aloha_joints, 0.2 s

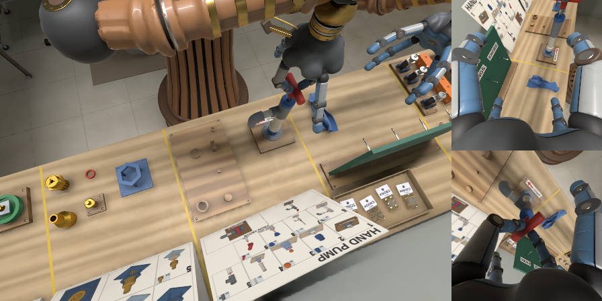R joints -4 90 -81 93 89 -98 -6, 528 248 303, 2 2 -100, -22 98 2, 13, tips 0 -17 175, 115 0 177, 0 15 174, -124 0 174. L joints 93 40 -45 108 97 -110 79, 501 540 280, 44 -68 -59, -43 -73 53, 195, tips 0 110 179, 110 0 179, 0 -110 179, -110 0 179. Torso joints 338. Camera 855 15 816, -32 6 -95, 11 99 3
[1.618, 0.706, -0.783, 1.890, 1.696, -1.915, 1.379, 1.00, 0.000, 0.110, 0.179, 0.110, 0.000, 0.179, 0.000, -0.110, 0.179, -0.110, 0.000, 0.179, -0.063, 1.573, -1.413, 1.623, 1.556, -1.708, -0.105, 0.06, 0.000, -0.017, 0.175, 0.115, 0.000, 0.177, 0.000, 0.015, 0.174, -0.124, 0.000, 0.174, 0.338]

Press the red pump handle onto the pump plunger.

[1.618, 0.706, -0.784, 1.888, 1.695, -1.914, 1.378, 1.00, 0.000, 0.110, 0.179, 0.110, 0.000, 0.179, 0.000, -0.110, 0.179, -0.110, 0.000, 0.179, -0.064, 1.566, -1.419, 1.622, 1.549, -1.703, -0.106, 0.00, 0.000, 0.004, 0.161, 0.115, 0.000, 0.177, 0.000, -0.016, 0.150, -0.129, 0.000, 0.171, 0.338]
